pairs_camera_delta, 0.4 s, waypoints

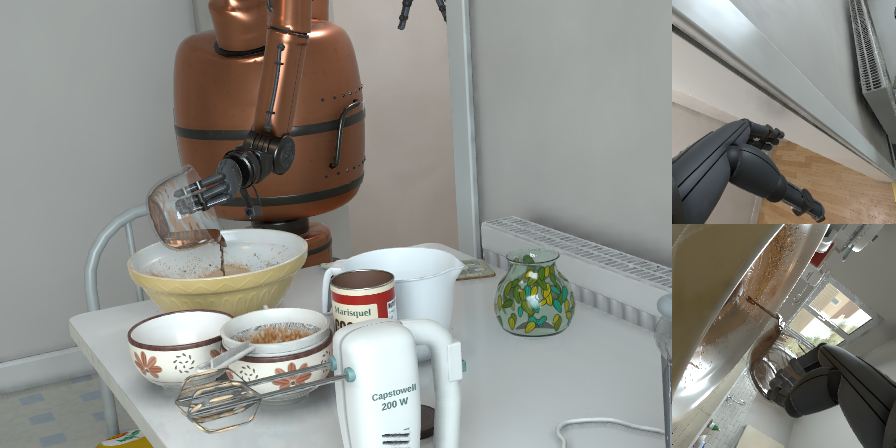R -232 -26 1715, -87 40 -30, 36 9 -93, 0, tips 12 30 104, 17 41 104, 4 42 104, -11 47 103. L 175 -389 2175, 8 97 25, -94 -1 35, 81, tips 13 10 103, 18 -89 104, 3 -89 105, -11 -90 102. Camera 1298, -8 -97 -25

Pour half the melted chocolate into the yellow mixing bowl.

R: position x=+1 y=-2 z=-1 rotation rx=-0.2 ry=-0.3 rz=+1.4 thumb thumb_x=+1 thumb_y=+31 thumb_z=-17 index index_x=-2 index_y=-18 index_z=-11 middle middle_x=+0 middle_y=-10 middle_z=-6 ring ring_x=+1 ring_y=-7 ring_z=-3 | L: position x=+0 y=-1 z=+0
